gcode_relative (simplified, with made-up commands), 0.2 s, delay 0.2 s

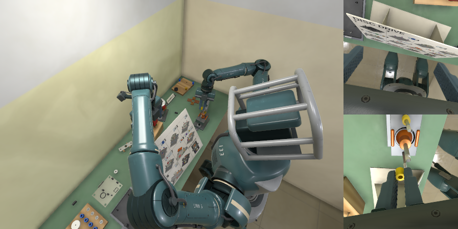R 332 -257 174, -6 26 -96, -97 -26 -1, 12. L 393 138 432, 0 0 -100, 0 -100 0, 110. Base. Camera 127 376 958, 34 -50 -80, -84 -55 -1

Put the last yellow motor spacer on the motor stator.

T1 G91 G1 X-0.4 Y-0.2 Z-6.5 A0.0 B0.0 C0.0 S0.0
